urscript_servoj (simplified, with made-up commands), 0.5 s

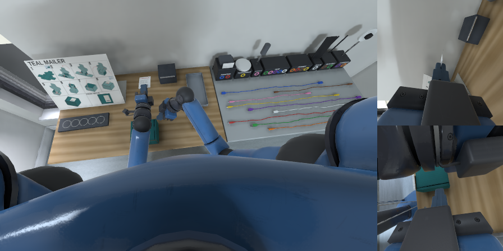R joints -29 6 110 32 -94 -51, 413 104 934, 1 61 -79, 100 -1 0, 0. L joints -12 -14 118 -28 -25 -61, 559 163 1006, 99 0 -15, -15 -2 -99, 0. Torso joints 697. Base. Camera 88 -7 1597, 37 -5 -93, -12 -99 0
right: servoj([-0.5059, 0.1100, 1.9198, 0.5616, -1.6488, -0.8964])
right: rq_move(255)
left: servoj([-0.2010, -0.2529, 2.0622, -0.4845, -0.4329, -1.0715])
left: rq_move(254)
set_torso([0.697])
set_base([0.000, 0.000, 0.0000])

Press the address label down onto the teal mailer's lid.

right: servoj([-0.5046, 0.1101, 1.9202, 0.5636, -1.6479, -0.8965])
left: servoj([-0.2815, -0.5651, 2.1528, -0.9325, -0.3360, -0.6067])
left: rq_move(255)
set_base([0.000, 0.000, 0.0001])
